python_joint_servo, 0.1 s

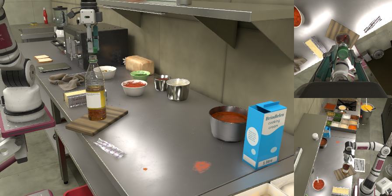R joints 118 39 121 111 147 -91 -139, 579 -186 326, 0 0 -100, -52 -85 0, 35. Torso joints 339. Camera 205 -1295 545, 46 81 -36, 87 -49 -1
arm.servo_j([2.055, 0.679, 2.107, 1.943, 2.573, -1.589, -2.431])
arm.gripper.move(0.035)
torso.move(0.339)

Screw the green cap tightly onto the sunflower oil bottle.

arm.servo_j([2.051, 0.688, 2.096, 1.964, 2.562, -1.571, -2.424])
arm.gripper.move(0.020)
